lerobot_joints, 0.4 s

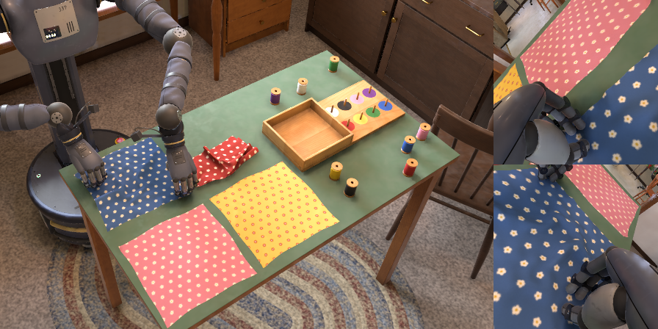R joints 72 40 -84 105 44 -67 60, 560 -114 15, 0 0 -100, 98 20 0, 12, tips 15 34 125, 21 61 126, 4 60 126, -13 60 122, -28 62 110. L joints 77 14 -83 53 59 -53 32, 726 69 15, 0 0 -100, -97 23 0, 12, tips 15 -33 124, 21 -60 125, 4 -61 125, -13 -61 122, -28 -63 109. Torso joints 640. Base. Camera 1659 -394 1310, -52 40 -75, 57 82 4
{"right_j1.pos": 71.6, "right_j2.pos": 40.0, "right_j3.pos": -83.8, "right_j4.pos": 105.0, "right_j5.pos": 44.3, "right_j6.pos": -67.3, "right_j7.pos": 59.6, "right_grip.pos": 12, "right_thumb_x.pos": 15.2, "right_thumb_y.pos": 33.8, "right_thumb_z.pos": 124.8, "right_index_x.pos": 20.8, "right_index_y.pos": 60.8, "right_index_z.pos": 125.8, "right_middle_x.pos": 4.0, "right_middle_y.pos": 60.2, "right_middle_z.pos": 125.6, "right_ring_x.pos": -12.5, "right_ring_y.pos": 60.3, "right_ring_z.pos": 121.8, "right_little_x.pos": -27.9, "right_little_y.pos": 62.5, "right_little_z.pos": 109.6, "left_j1.pos": 76.8, "left_j2.pos": 13.8, "left_j3.pos": -82.5, "left_j4.pos": 52.7, "left_j5.pos": 58.9, "left_j6.pos": -53.5, "left_j7.pos": 31.8, "left_grip.pos": 13, "left_thumb_x.pos": 14.7, "left_thumb_y.pos": -33.2, "left_thumb_z.pos": 124.1, "left_index_x.pos": 20.8, "left_index_y.pos": -59.8, "left_index_z.pos": 124.9, "left_middle_x.pos": 3.9, "left_middle_y.pos": -60.8, "left_middle_z.pos": 125.0, "left_ring_x.pos": -12.7, "left_ring_y.pos": -60.8, "left_ring_z.pos": 121.5, "left_little_x.pos": -27.5, "left_little_y.pos": -62.6, "left_little_z.pos": 109.4, "t1.pos": 639.6, "forward.pos": 0.0, "left.pos": 0.0, "turn_left.pos": 0.0}

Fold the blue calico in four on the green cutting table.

{"right_j1.pos": 70.9, "right_j2.pos": 42.0, "right_j3.pos": -83.8, "right_j4.pos": 108.2, "right_j5.pos": 43.5, "right_j6.pos": -67.9, "right_j7.pos": 60.7, "right_grip.pos": 12, "right_thumb_x.pos": 15.1, "right_thumb_y.pos": 33.6, "right_thumb_z.pos": 124.9, "right_index_x.pos": 20.9, "right_index_y.pos": 60.8, "right_index_z.pos": 125.8, "right_middle_x.pos": 4.0, "right_middle_y.pos": 60.4, "right_middle_z.pos": 125.7, "right_ring_x.pos": -12.5, "right_ring_y.pos": 61.0, "right_ring_z.pos": 121.8, "right_little_x.pos": -27.8, "right_little_y.pos": 63.2, "right_little_z.pos": 109.6, "left_j1.pos": 76.6, "left_j2.pos": 13.7, "left_j3.pos": -82.6, "left_j4.pos": 52.4, "left_j5.pos": 58.9, "left_j6.pos": -53.2, "left_j7.pos": 31.7, "left_grip.pos": 0, "left_thumb_x.pos": 16.1, "left_thumb_y.pos": -43.2, "left_thumb_z.pos": 121.1, "left_index_x.pos": 20.7, "left_index_y.pos": -56.3, "left_index_z.pos": 123.9, "left_middle_x.pos": 3.9, "left_middle_y.pos": -59.3, "left_middle_z.pos": 124.5, "left_ring_x.pos": -12.7, "left_ring_y.pos": -55.9, "left_ring_z.pos": 121.5, "left_little_x.pos": -27.5, "left_little_y.pos": -57.7, "left_little_z.pos": 109.4, "t1.pos": 639.4, "forward.pos": 0.0, "left.pos": 0.0, "turn_left.pos": 0.0}
